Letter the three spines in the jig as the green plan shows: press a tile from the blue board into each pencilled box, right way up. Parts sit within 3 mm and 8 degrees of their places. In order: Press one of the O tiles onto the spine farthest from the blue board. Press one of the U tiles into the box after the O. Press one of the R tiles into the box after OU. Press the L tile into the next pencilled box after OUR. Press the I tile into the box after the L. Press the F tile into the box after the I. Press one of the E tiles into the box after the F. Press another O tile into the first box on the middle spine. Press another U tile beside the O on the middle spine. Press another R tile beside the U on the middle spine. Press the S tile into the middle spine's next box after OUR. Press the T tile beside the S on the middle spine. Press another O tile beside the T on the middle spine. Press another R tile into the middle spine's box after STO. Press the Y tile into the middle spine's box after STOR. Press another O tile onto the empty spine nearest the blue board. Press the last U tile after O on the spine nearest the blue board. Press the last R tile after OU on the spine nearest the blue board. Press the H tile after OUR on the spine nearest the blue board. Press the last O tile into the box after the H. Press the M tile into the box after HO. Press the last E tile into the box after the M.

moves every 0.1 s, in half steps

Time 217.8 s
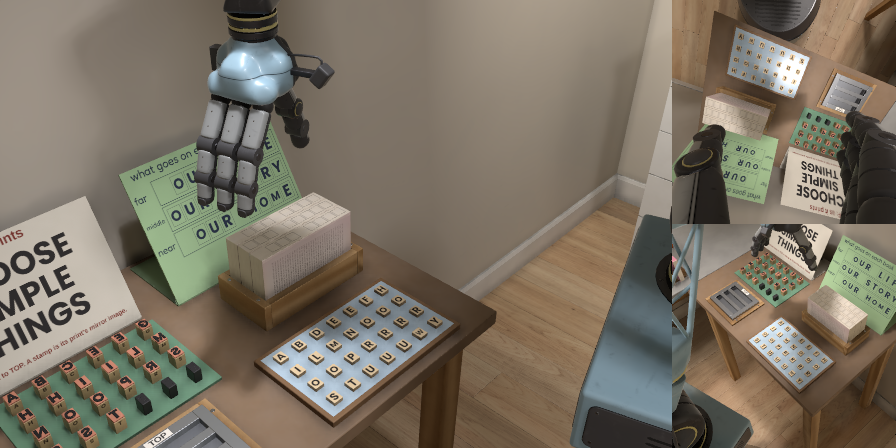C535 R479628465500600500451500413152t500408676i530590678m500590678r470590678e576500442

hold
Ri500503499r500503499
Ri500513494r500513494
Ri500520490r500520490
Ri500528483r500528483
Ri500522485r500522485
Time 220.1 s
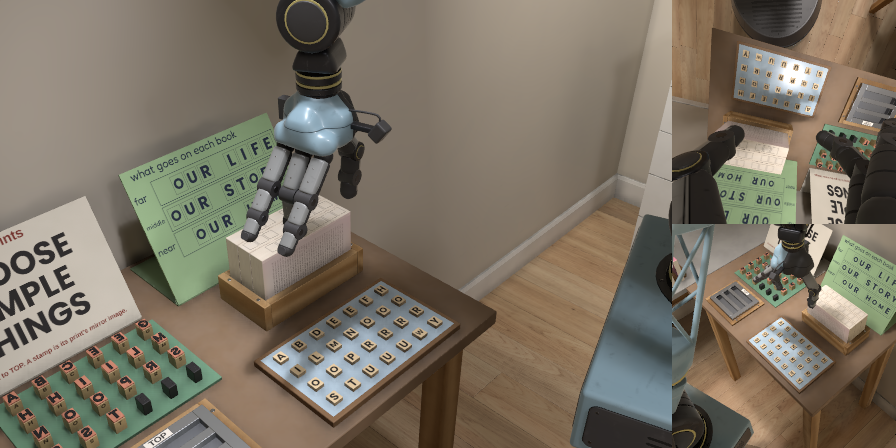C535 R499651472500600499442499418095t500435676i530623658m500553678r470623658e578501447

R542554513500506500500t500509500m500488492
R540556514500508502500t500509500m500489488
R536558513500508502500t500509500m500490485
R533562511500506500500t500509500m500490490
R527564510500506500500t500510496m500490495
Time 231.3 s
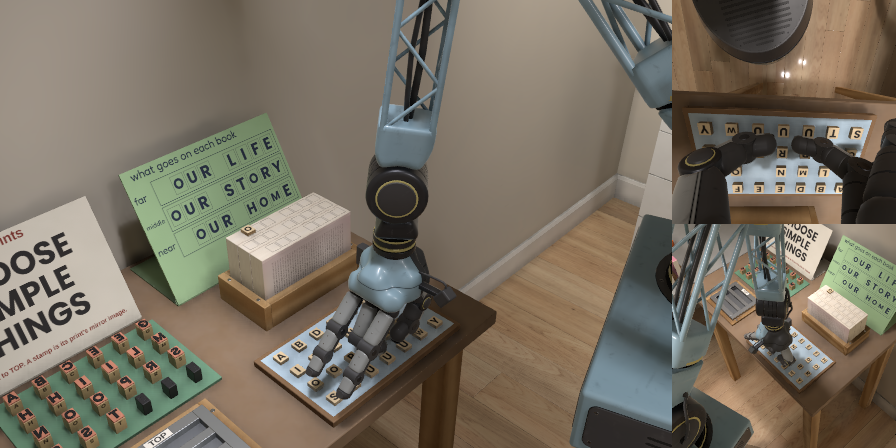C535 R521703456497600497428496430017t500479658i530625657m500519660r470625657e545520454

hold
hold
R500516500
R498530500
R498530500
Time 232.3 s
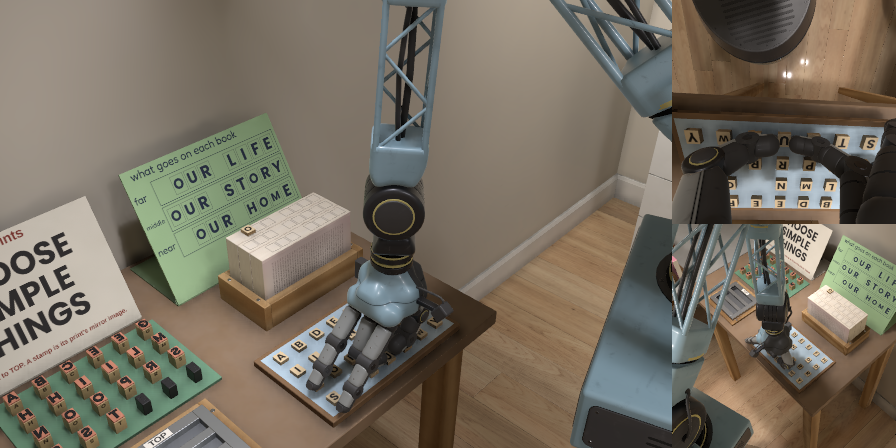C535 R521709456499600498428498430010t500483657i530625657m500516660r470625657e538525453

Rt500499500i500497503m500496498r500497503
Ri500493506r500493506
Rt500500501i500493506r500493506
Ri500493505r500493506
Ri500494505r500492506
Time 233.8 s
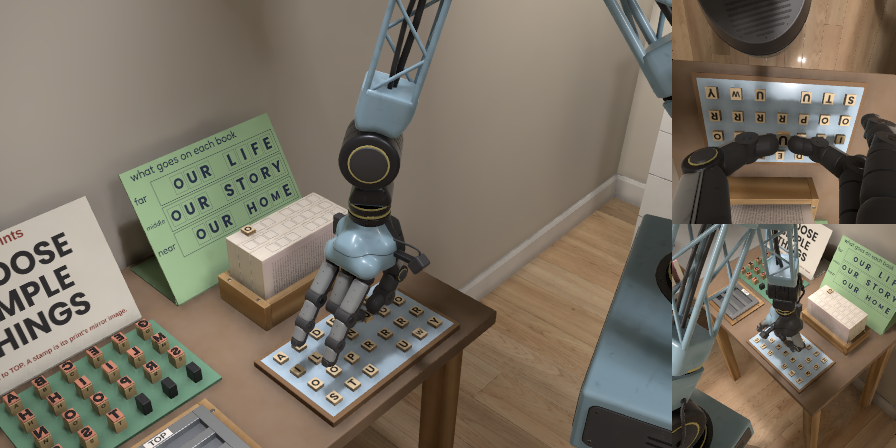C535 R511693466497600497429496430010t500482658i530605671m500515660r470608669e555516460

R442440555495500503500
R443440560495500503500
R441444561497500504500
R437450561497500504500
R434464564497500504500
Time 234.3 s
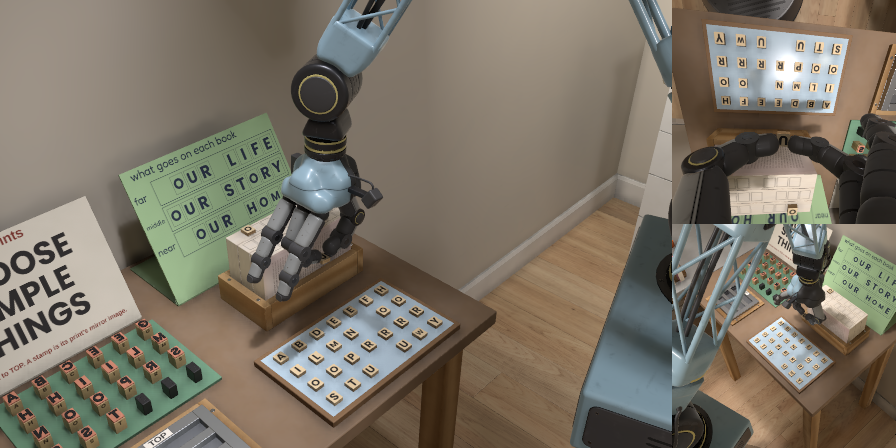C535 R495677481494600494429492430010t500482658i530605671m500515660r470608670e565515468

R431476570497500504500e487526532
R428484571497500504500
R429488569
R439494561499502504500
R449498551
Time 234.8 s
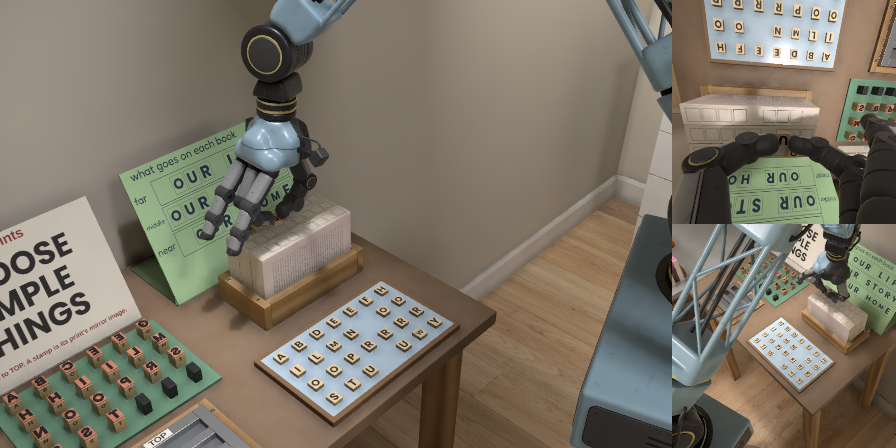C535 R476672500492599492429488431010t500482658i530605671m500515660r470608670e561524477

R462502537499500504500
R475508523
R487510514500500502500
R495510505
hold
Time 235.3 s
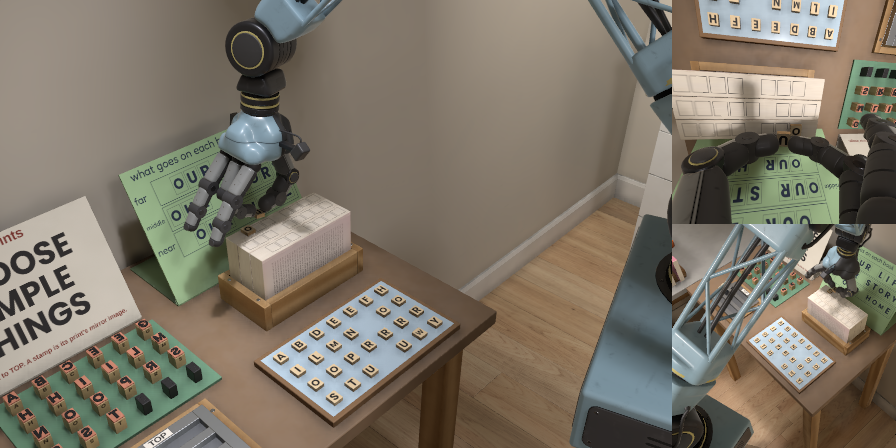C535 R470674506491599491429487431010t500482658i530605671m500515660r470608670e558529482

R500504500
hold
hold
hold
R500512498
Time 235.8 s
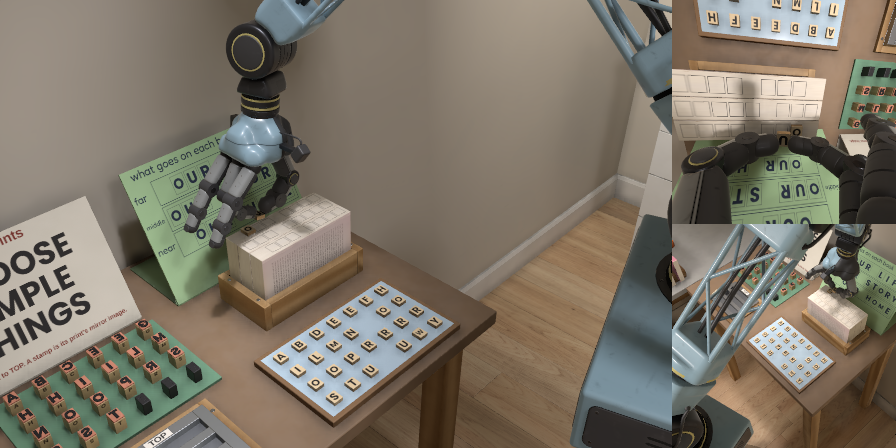C535 R470675506490599491429487431010t500482658i530605671m500515660r470608670e558530482

R500522498
R500524500
R500516500
R500510500
R500508500
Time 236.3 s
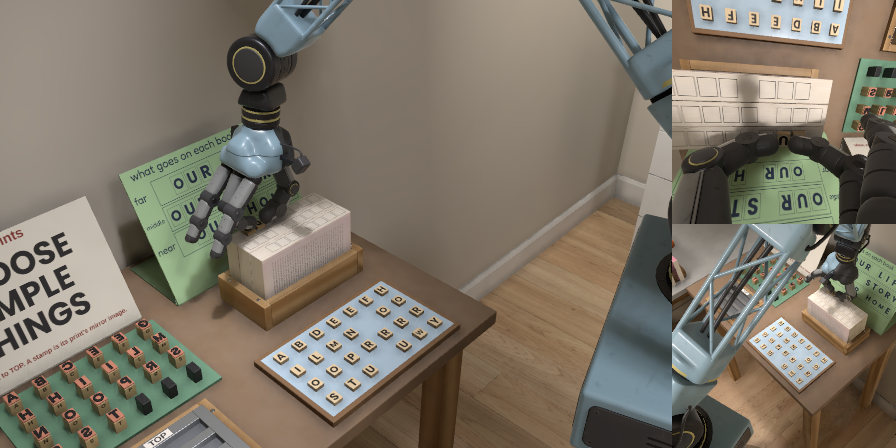C535 R470679506490599491429487431010t500482658i530605671m500515660r470608670e556532483

hold
Rt500502499m500498500r500499500
Rt500501499m500499500
Rt500499500m500500501r500501500
Rm500501500
Rt500498500
Rm500502500
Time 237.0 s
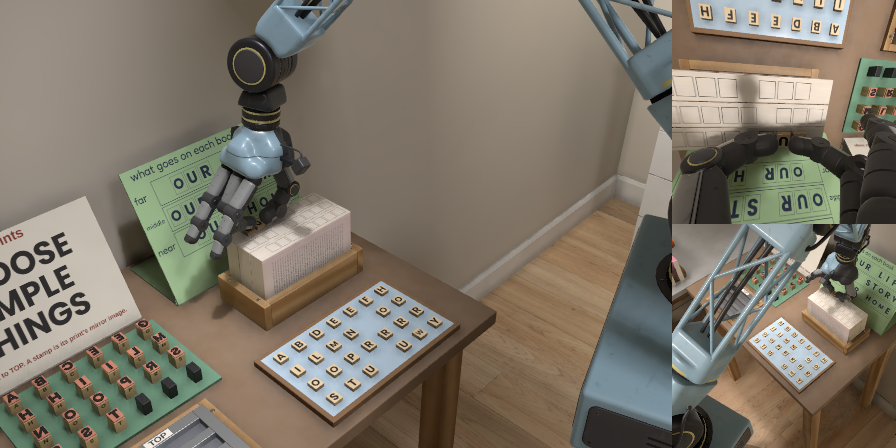C535 R470680506490599491429487431011t500481657i530605671m500515659r470609670e556532483

Rt500498500m500503501r500499500
hold
Rm500503502r500501499
R500494500m500504502r500501499
R502488502
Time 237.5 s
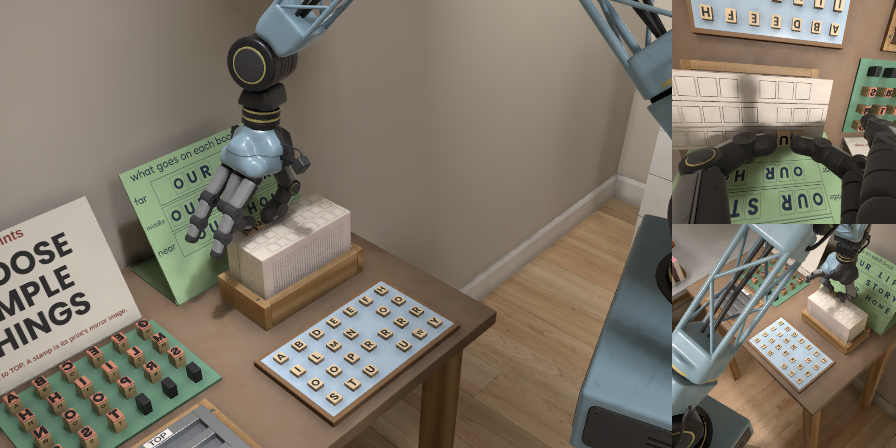C535 R470679506490599491429487431016t500479657i530605671m500518660r470608670e556532483

R509492508i500505497m500502501r500504498
R515500515i500512492m500499500r500510493
R512510513i500514491m500499500r500512491
R505514503i500512491r500509492
R500510498i500508494r500507494
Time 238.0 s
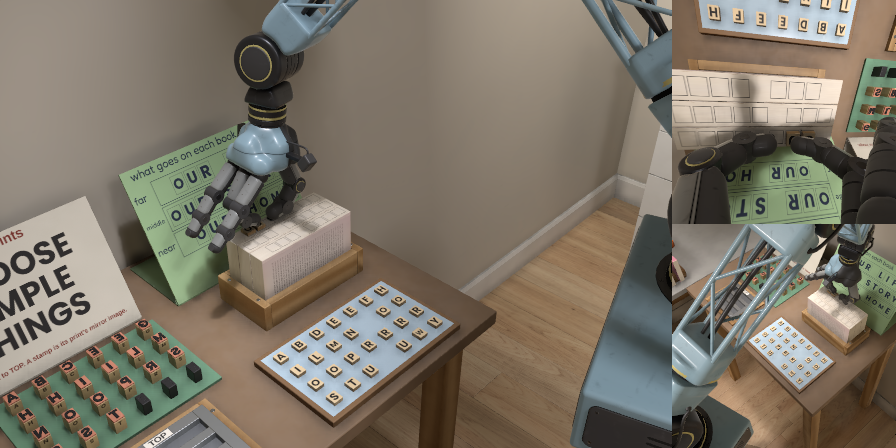C535 R472680508490599491429487431015t500479657i530620661m500518659r470620661e557532484

R502508500
Ri500505496m500501502
hold
R502504500i500502498m500501503
R502492500
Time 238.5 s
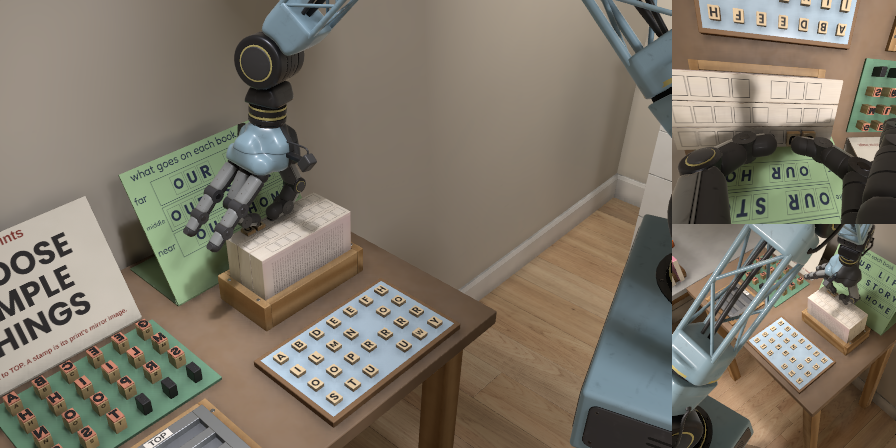C535 R472679508490599491429487431016t500479657i530624658m500519659r470624658e557532484

R504478499m500502503
R521468488m500501501
R543466478500500498500t500499500m500500499r500501499
R572480468
R592498462500500498500
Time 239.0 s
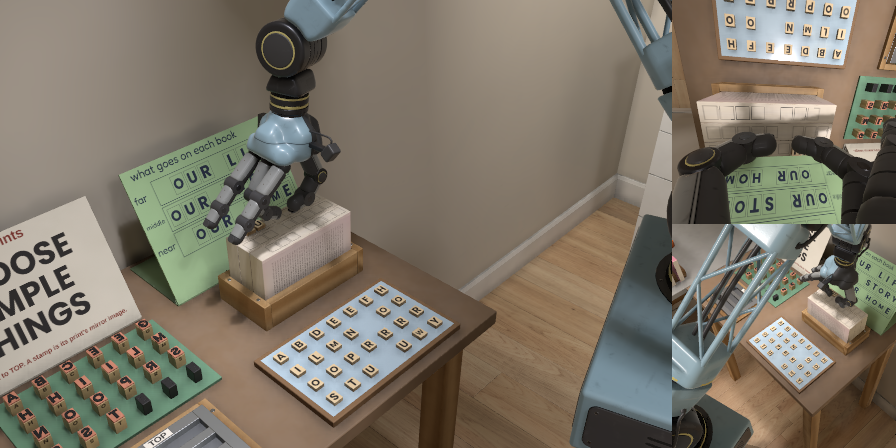C535 R484673503491599491429487431017t500479657i530624658m500519660r470624657e564524480

R600506459502500498500i500501499
R600508461503500496500
R598518461
R595530462501500496500
R589546463
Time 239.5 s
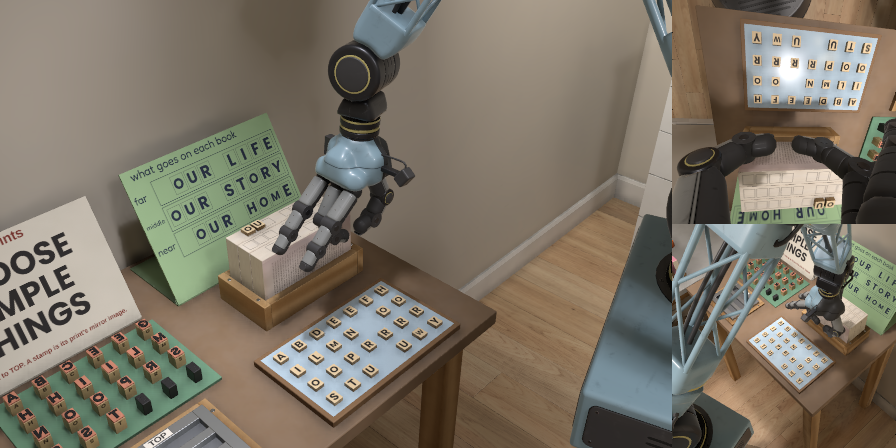C535 R508678493492599494429490430018t500478657i530625657m500519660r470625657e575514473

R584556466501500496500
R582562468501500496500
R578564469
R567560473502500498500
R551554480503500496500
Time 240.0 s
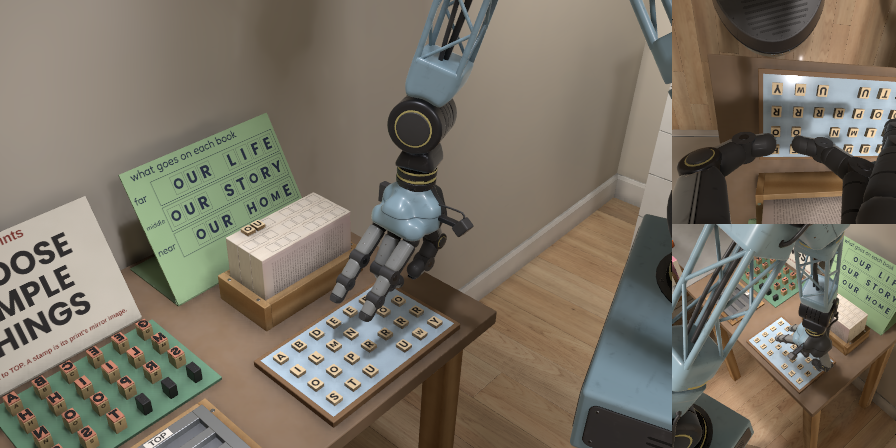C535 R531696484494600495429492430018t500478657i530625657m500519660r470625657e572517475

R531546486
R516536493
R507524497
R502514498
R500508500
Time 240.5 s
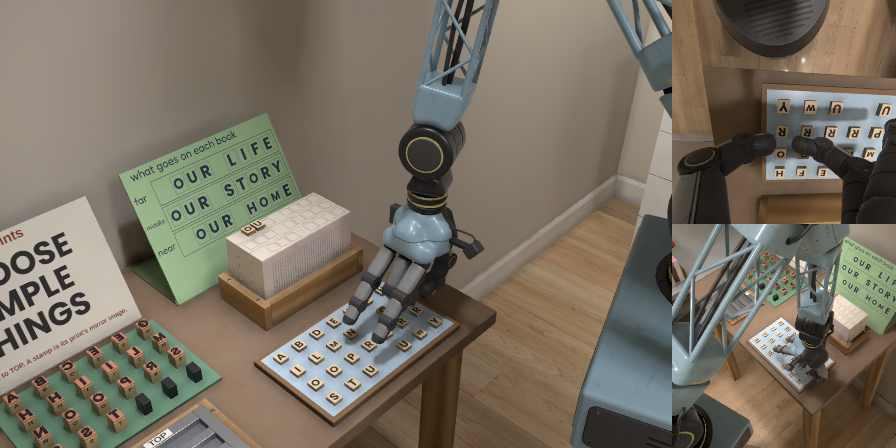C535 R534703483495600495429493430018t500478657i530625657m500519660r470625657e564522477

hold
hold
R500500500
hold
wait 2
R500512500
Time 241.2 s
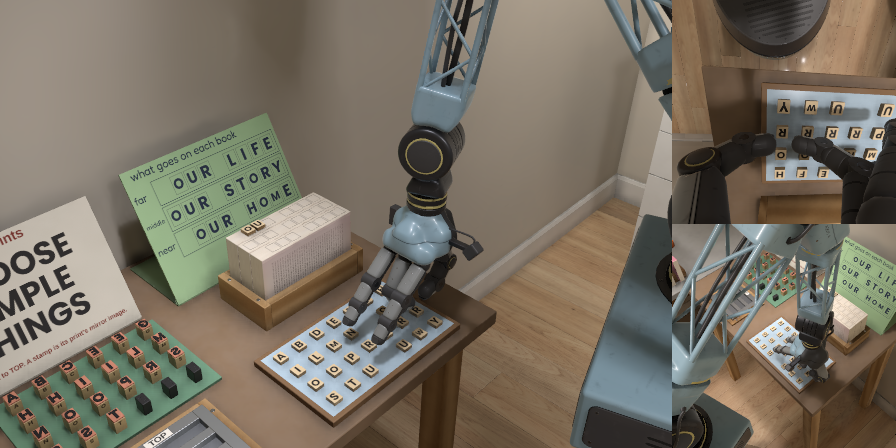C535 R534704483495600495429493430018t500478657i530625657m500519660r470625657e564522477

R500526500
R500526500
R502518500t500501501m500498500
R502510500t500505501m500495500
R500506500m500495500
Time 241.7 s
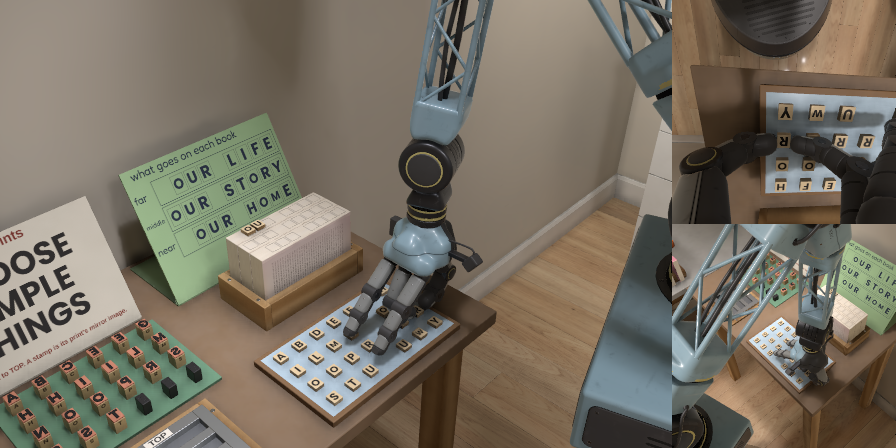C535 R534709483495600495429493430013t500481658i530625657m500517660r470625657e559527480

R500504500t500505500m500495500
R500502500t500500499m500499499
Rt500501498i500495504m500496498r500496504
Ri500493506r500493506
Rt500502499i500493506r500493506
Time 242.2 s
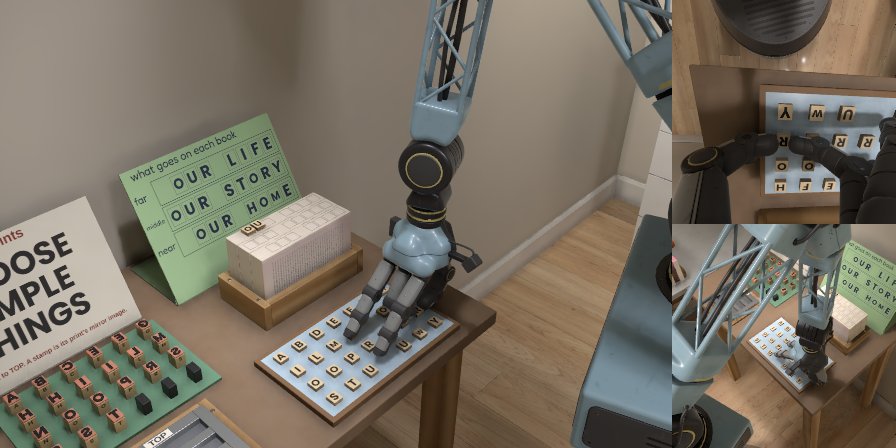C535 R534709483495600495429493430011t500481657i530620661m500515660r470620661e559527480

Ri500492506r500493505
Ri500492506r500493505
Ri500492506r500493505
Ri500492505r500492505
R500494500
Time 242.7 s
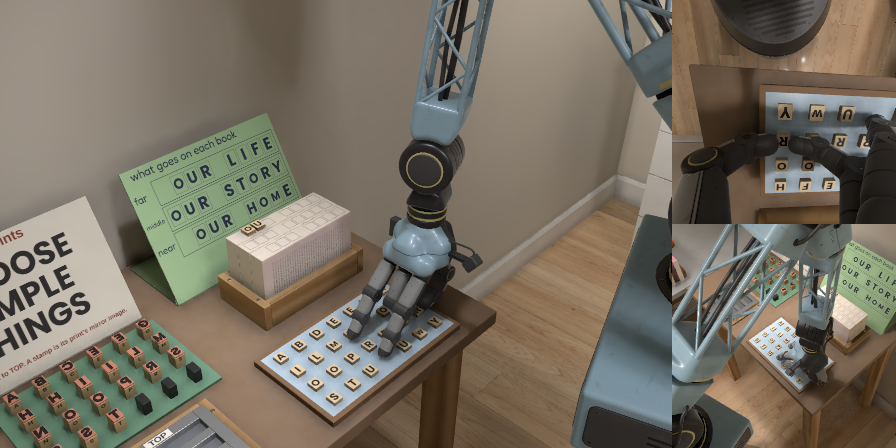C535 R534709483495600495429493430010t500481658i530608669m500515660r470614665e559527480

R500484502r500492505
R493470505t500502499i500498501m500497499r500493504
R482454507
R466440516
R450432523500500502500
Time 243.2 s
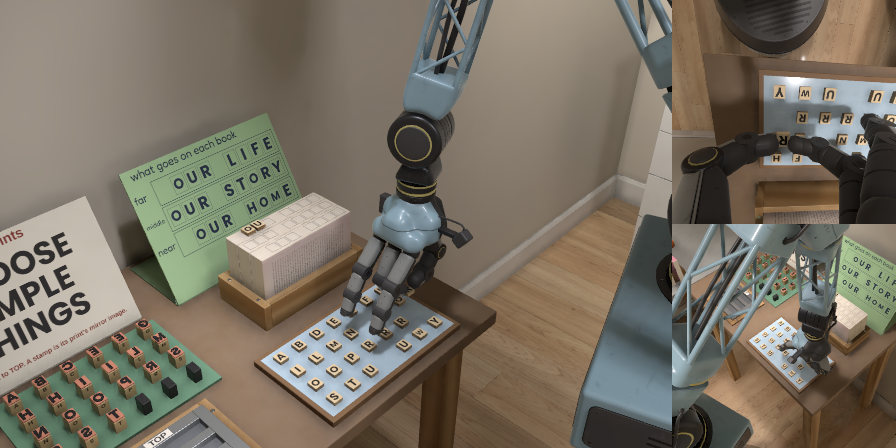C535 R529697485495600496429493430010t500482658i530605671m500515660r470606670e567520476

R439432526498500502500
R435434528498500502500
R435434528498500502500
R435434528497500504500
R428442530497500504500
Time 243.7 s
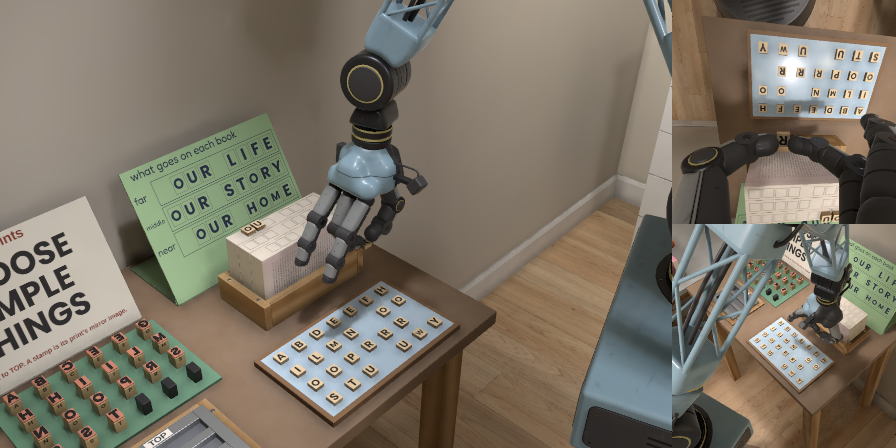C535 R511679493493600494429491430010t500482658i530605671m500515660r470606670e575514473

R424454533
R415470536498500502500
R412484539497500504500
R412492541
R413494537498500502500
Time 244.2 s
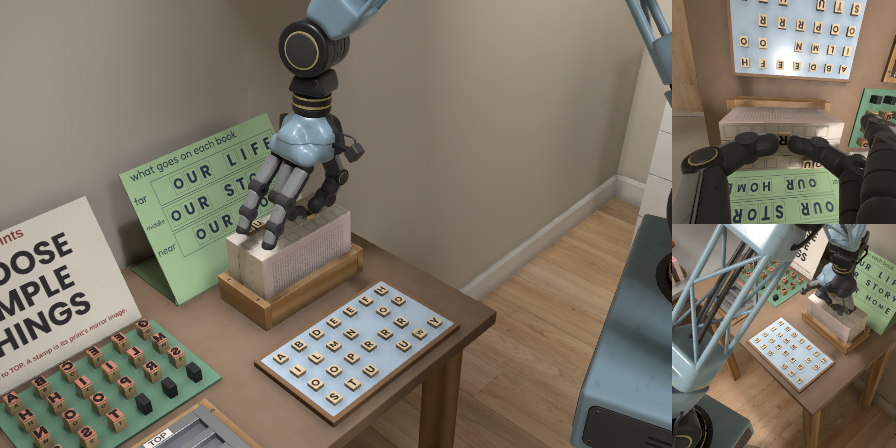C535 R488672503492599492429489431010t500482658i530605671m500515660r470606670e570520478

R420496533
R435498530499502504500
R453504521
R469508514
R484510509
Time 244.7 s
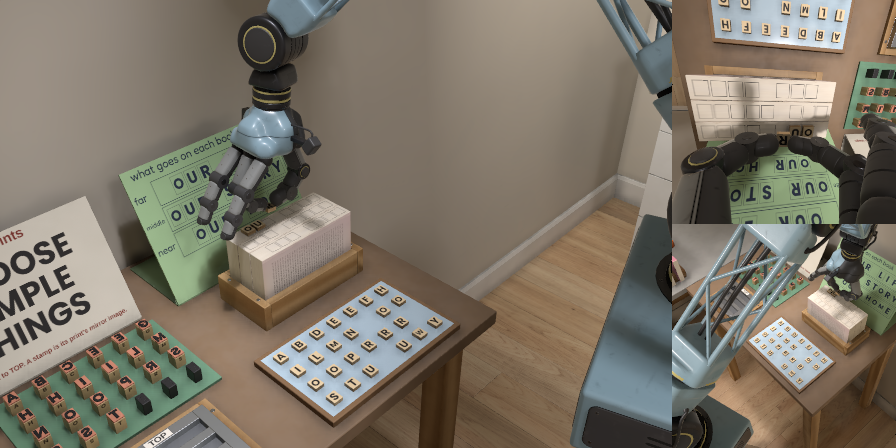C535 R474673509491599491428487431010t500482658i530605671m500515660r470606670e561528483

R495508505
R500506502
R498504500
hold
R500500500
hold
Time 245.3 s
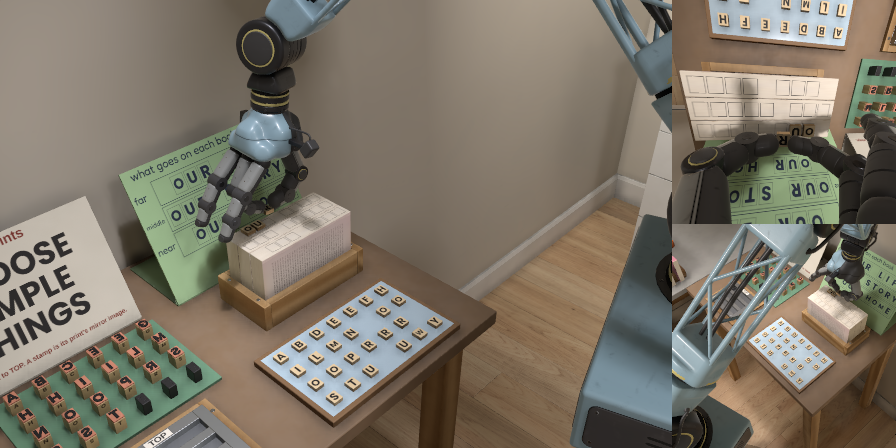C535 R473674510490599491429487431010t500482658i530605671m500515660r470606670e560529484

hold
R502512498
R502524498
R500524500
R500518500
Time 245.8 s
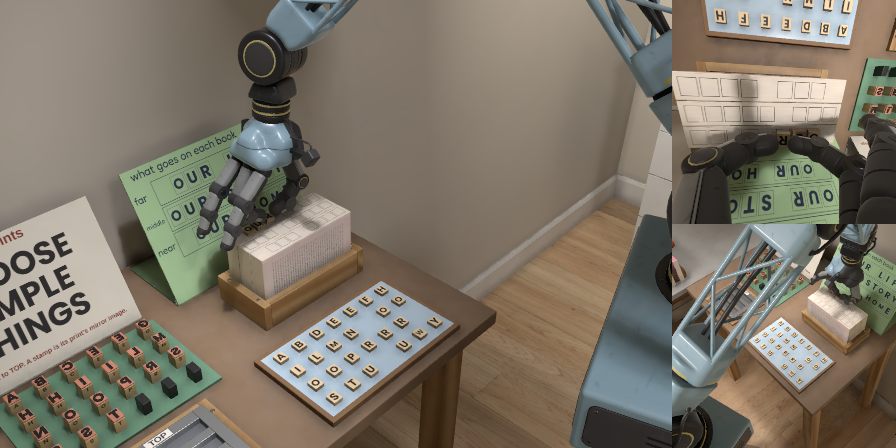C535 R474679510490599491429487431010t500482658i530605671m500515660r470606670e559531485

R500510498
R500508498
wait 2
Rt500501500m500499500
Rt500499500m500500501
Rm500501500
Rt500498500
Rt500498500m500502501
R500502500t500498500m500503501
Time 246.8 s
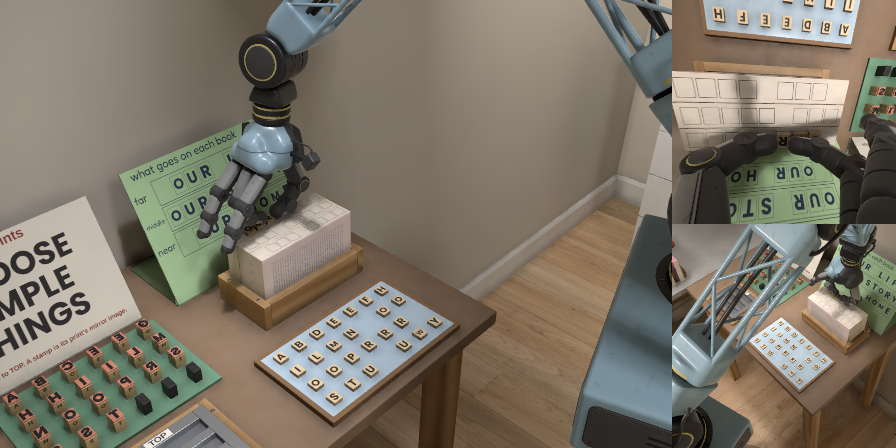C535 R474680510490599491429487431011t500480658i530605671m500515658r470606670e559532485

R500496500
R502490500m500504502
R509490508i500503498r500503498
R515498515i500511493r500510494
R512508513i500513491r500512492
